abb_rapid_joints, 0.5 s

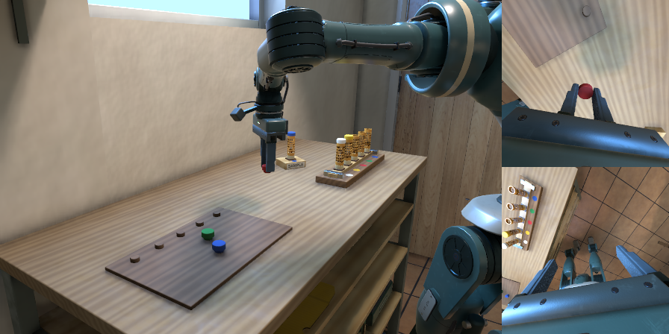R joints 116 35 -85 102 -65 103 -108, 399 -121 376, 0 0 -100, 0 -100 0, 110. L joints 82 115 -99 119 -95 75 -74, 229 518 114, 0 0 -100, 98 19 0, 26. Torso joints 475. Base. Camera -690 648 392, 95 -9 -29, -10 -100 0
T_ROB_R: MoveAbsJ [115.5,34.8,-85.5,102.3,-64.9,103.5,-108.5], vmax, fine, tool0;
T_ROB_R: g_MoveTo 110.0;
T_ROB_L: MoveAbsJ [82.4,114.8,-98.5,118.8,-94.9,74.8,-74.5], vmax, fine, tool0;
T_ROB_L: g_MoveTo 26.1;
Set_torso [474.7];
Set_base [0.0,0.0,0.0];

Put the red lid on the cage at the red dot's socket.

T_ROB_R: MoveAbsJ [115.6,34.8,-85.4,102.2,-64.8,103.5,-108.5], vmax, fine, tool0;
T_ROB_L: MoveAbsJ [82.6,94.4,-92.1,120.2,-94.3,81.1,-59.2], vmax, fine, tool0;
T_ROB_L: g_MoveTo 24.1;
Set_base [-0.1,0.0,0.0];
